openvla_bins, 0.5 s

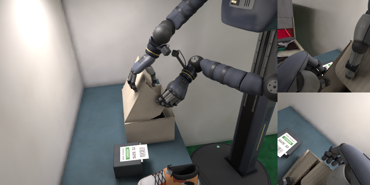R 24 -26 852, 17 83 54, -97 25 -7, 63, tips 15 8 125, 21 86 125, 4 86 125, -13 86 122, -28 89 109. L 89 34 852, -65 62 44, 20 -42 89, 0, tips 15 -41 124, 21 -55 125, 3 -51 125, -12 -48 119, -27 -50 109. Base. Camera 718, -8 -85 -53

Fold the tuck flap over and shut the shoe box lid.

130 126 127 128 128 128 125 128 127 127 128 128 128 128 128 128 128 128 128 128 128 128 128 128 128 128 128 128 0 129 134 132 128 125 129 128 127 129 128 128 128 128 128 128 128 128 128
